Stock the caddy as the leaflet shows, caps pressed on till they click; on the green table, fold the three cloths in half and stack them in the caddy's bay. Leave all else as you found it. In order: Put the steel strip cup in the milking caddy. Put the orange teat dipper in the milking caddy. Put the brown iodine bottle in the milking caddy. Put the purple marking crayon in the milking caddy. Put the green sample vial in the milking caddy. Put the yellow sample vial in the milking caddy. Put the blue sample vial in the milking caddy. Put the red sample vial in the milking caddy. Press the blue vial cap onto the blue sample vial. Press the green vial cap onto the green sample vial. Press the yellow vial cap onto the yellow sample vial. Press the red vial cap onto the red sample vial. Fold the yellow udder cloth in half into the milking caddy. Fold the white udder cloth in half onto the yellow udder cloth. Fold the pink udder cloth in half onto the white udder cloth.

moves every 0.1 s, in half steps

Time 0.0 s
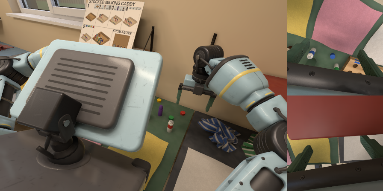C535 R556593360499600500593501465110e579562291 L444603381500600500406500534110e371565368

hold
R501500498 L500500500500498500500
R500500496 L500500500500492500500
R501502494 L499502497500486500500
R501502489 L499502497500482500500
R502504487 L499502497500476500500
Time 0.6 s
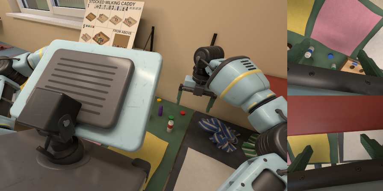C535 R556593359499600500593500464110e580562290 L444603380500600500404500527110e371565368

R501504485 L500502496500472500497
R501506483 L500502496500468500500
R500506480 L500502496500464500497
R501506479 L500502496500462500500e496490494
R501504479 L500504496500462500500
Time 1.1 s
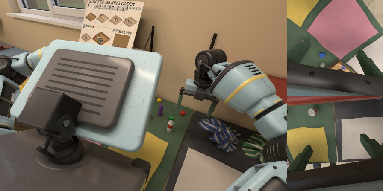C535 R556595353499600500593500464110e583563286 L444604379500600500400500494106e370564367

R501504479 L498504495500462500500
R500506480 L498504495500462500500e496508503
R500506480 L500502496498462499497
R500506480 L500502496498462499500
R503506479 L499504497500462500500
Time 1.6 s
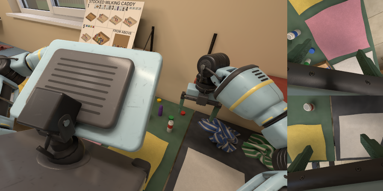C535 R557596348499600500593501464110e585565281 L444605378500600499409499459103e369564367

R501506479 L500504496500462500500
R500506480 L500502496500464500500
R500506480 L498502495500464500500e496508503
R501506479 L498504495500462500497
R503504479 L500504496500462500500
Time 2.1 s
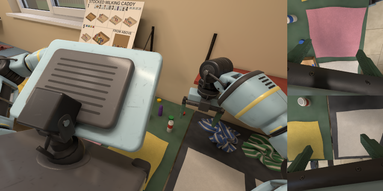C535 R557598343499600500593501465110e588567277 L444606377500600499426499433103e369565367

R500504480 L500502496500462500500
R500506480 L500502496500462500500
R500506480 L498504495500462500500
R503506479e505500480 L498504495500464500497e497512505
R501506479e507504481 L500504496500464500500
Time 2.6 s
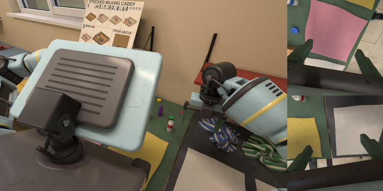C535 R557600337499600500593501465110e590568272 L443607375500600499458500409097e368565367

R500506480e507508486 L499504497500462500500
R502506481e509512486 L498504495500462500500e496502498
R501504479 L498504495500462500500
R501506479 L498504495500462500500
R500506480 L498504495500462500497e496508503
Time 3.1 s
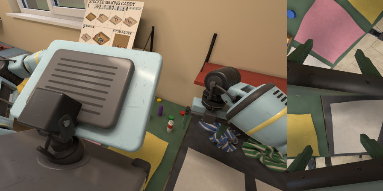C535 R557601331499600500593501465110e592570267 L443608374500600500493500400097e367565367

R500506480 L498504495500462500500
R500506480 L497504496500464500500
R503506479 L497504496500462500500
R501504479 L498504495500462500500
R501504479 L498504495500462500500
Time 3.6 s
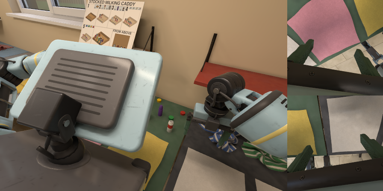C535 R558603326499600500593501464110e593573263 L442609373500600500528500404094e367566366

R500506480 L498504495500464500497
R500506480 L498504495500464500500e498508504
R500506480e507518490 L500504496500462500500
R502506481 L498506495498462499500e498510504
R503508479 L498504495500462500500e497514505
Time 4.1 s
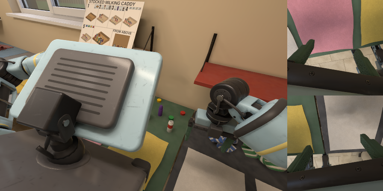C535 R558604320499600500594501465110e595576259 L442610371500600500560500420091e366567367

R501504479 L497504496500462500500
R501504479 L498504495500462500497
R500506480 L498504495500464500500
R500506482 L500504496500466500500
R501504485 L499504497500470500500
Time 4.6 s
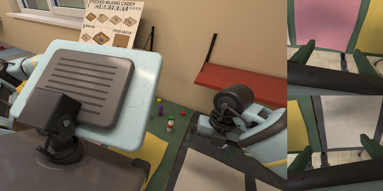C535 R558606315499600500593501465110e596579254 L442611370500600500584500445088e366567367

R502502487 L499502497500476500500
R501502489 L499502497500482500500
R502502492 L499502497500486500500
R500502496 L498500499500492500500
hold
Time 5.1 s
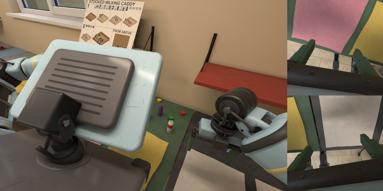C535 R558606312499600500594501465110e596580252 L441612369500600500591500459088e365567366

hold
hold
B505499496
B517495486
B533491473
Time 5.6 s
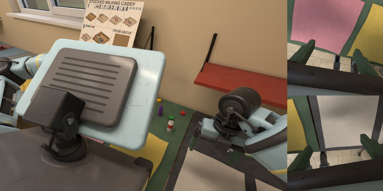C535 R560606312500600500593500463110e598580252 L444611371500600501591500458088e369567370

B545487464
B549486460
B546487463
B536490470
B521494482
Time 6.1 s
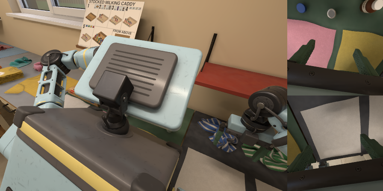C535 R585607317499600500587501450110e611580252 L478612392500600500584500446088e400567399

R497498496
hold
hold
hold
hold
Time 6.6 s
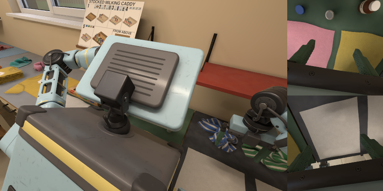C535 R584607316499600500587501450110e612580251 L478612392500600500584500445088e402567401

hold
hold
L502506510504500497500
L507514523509500495500
L509524537515498492500e492524507
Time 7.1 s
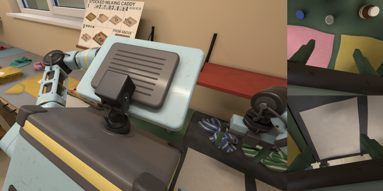C535 R585607316499600500587501450110e612580251 L479613395503600505584501446088e402568401

L511530547519496489497e488538512
L514538560523496484500e485536508
L518544570528498482500
L518546575531498481500
L518546575528496482500
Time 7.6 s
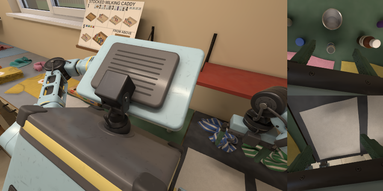C535 R584607316499600500587501450110e612580251 L483625412516595528586500448085e398577403

L516538565526496483500
L512532554522498486497
L508524539518498491500
L507516528512498493500
L505508513
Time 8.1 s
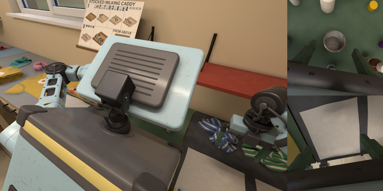C535 R584607316499600500587501450110e612580251 L486632424524587543587500450082e396583404

L500502504
hold
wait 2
L503508504
L505518509500500500497e504500502
L506530512
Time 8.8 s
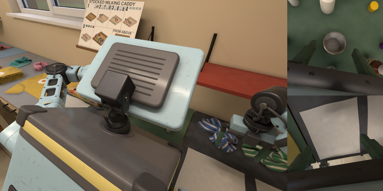C535 R584606316499600500587500450110e612580251 L486634425525587543587500450080e396584404

L507534514
L508538515
L507538514
L506532512
L505520509
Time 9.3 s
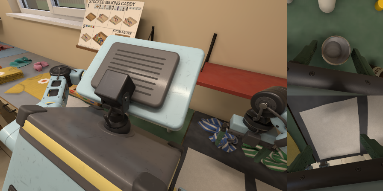C535 R584607316499600500587500450110e612580251 L488643429524587543587500450079e398588405

L502510505501500498497
hold
hold
hold
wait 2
L500500500500500500460
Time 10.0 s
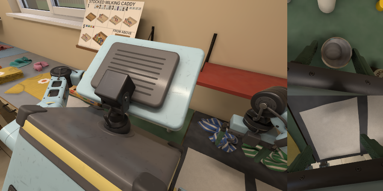C535 R584607316499600500587500450110e612580251 L488644429525587543587500450076e398589405

L500500500500500500460
L500500500500500500460
L500500500500500500460
L500500500500500500490
L500500500500500500490
L500500500500500500490
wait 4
L500488500
L499474497
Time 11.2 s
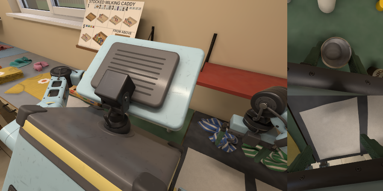C535 R584607316499600500587500450110e612580251 L488644429525587543587500450055e398589405

L499460497
L498448499e498474495
L493438501e491466491
L482434500
L455444510500496500500
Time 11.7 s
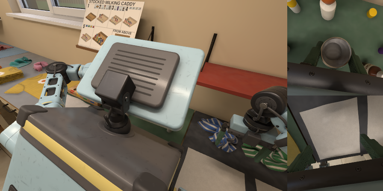C535 R585606316499600500587501450110e612580251 L486629429525586543587500450055e395582404

L432460518500494500500
L416470524499494502500
L412474527500494500500
L411484533500494500500
L413492539e440516463
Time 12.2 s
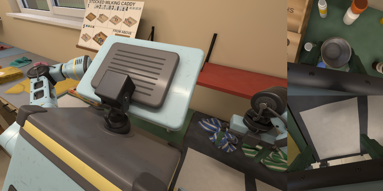C535 R584607316499600500587501450110e612580251 L465621436523587545589499455055e378585395

L413500543499496502500e445516463
L414502546502494501500e452522466
L413502547502494501500e456522466
L413502547500494500500
L416502547500496500500
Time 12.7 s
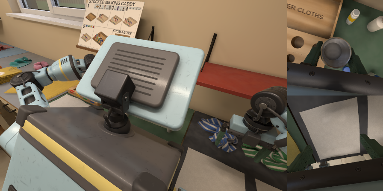C535 R584607316499600500587501450110e612580251 L444621447521587545591500458055e365590386

L416502547500496500500
L414504546500494500500
L414502546502494501500
L414502546502496501500
L414502546500496500500
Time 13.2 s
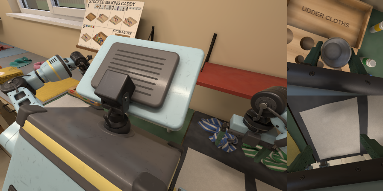C535 R584607316499600500587501450110e612580251 L418622461519587546593500462055e359594380

L413502547500494500500
L416504547
L416506547502496501500
L418510547
L424514544
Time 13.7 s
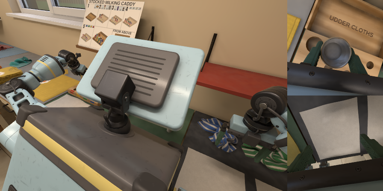C535 R584607316499600500587501450110e612580251 L395624473518587547594500466055e358595379

L433516539
L449522529
L466524521
L481524511
L491522505
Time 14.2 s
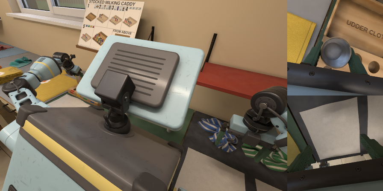C535 R584607316499600500587500450110e612580251 L383630481517586547594500466055e359596380

L496514500
hold
hold
hold
L503500499
L504502495
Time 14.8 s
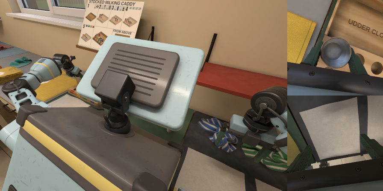C535 R584607316499600500587500450110e612580251 L382632481517586547594500466055e359596380

L505506494
L505506494
L505506494
L504506497
L501508498
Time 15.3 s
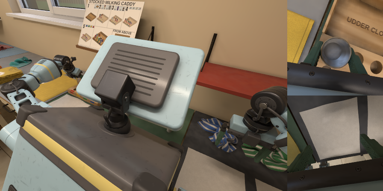C535 R584607316499600500587500450110e612580251 L384633479517586547594500466055e358597379

L500508500
L500510500
L500510500
L500510500
L500508500
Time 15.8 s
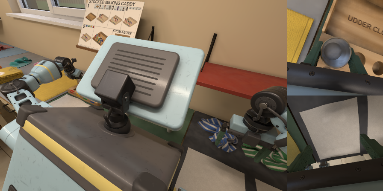C535 R584607316499600500587500450110e612580251 L384636479517586547594500466055e358597379

L500508500
L500510500
L500510500
L500510500
L500510500
